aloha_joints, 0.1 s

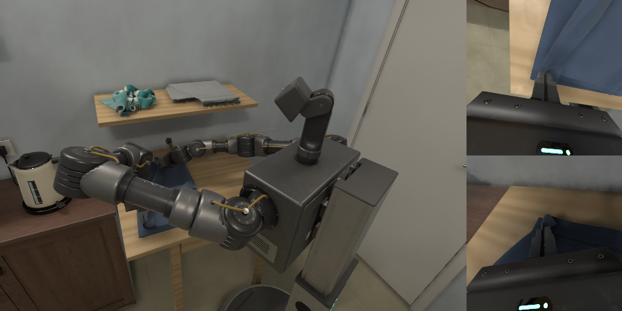R joints 70 -4 -80 48 -21 -45 -89, 801 45 857, 82 13 -55, 16 -99 0, 4. L joints 111 40 -125 112 -65 7 -41, 490 306 871, 0 0 -100, -35 -94 0, 3. Torso joints 670. Base. Camera -195 595 1623, 56 -63 -54, -72 -69 7
[1.942, 0.691, -2.174, 1.953, -1.137, 0.129, -0.722, 0.03, 1.228, -0.062, -1.390, 0.844, -0.361, -0.779, -1.550, 0.04, 0.670, 0.000, 0.000, 0.000]

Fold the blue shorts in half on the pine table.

[1.887, 0.688, -2.187, 1.936, -1.107, 0.079, -0.735, 0.02, 1.219, -0.082, -1.402, 0.799, -0.344, -0.760, -1.556, 0.02, 0.669, 0.000, 0.000, 0.000]
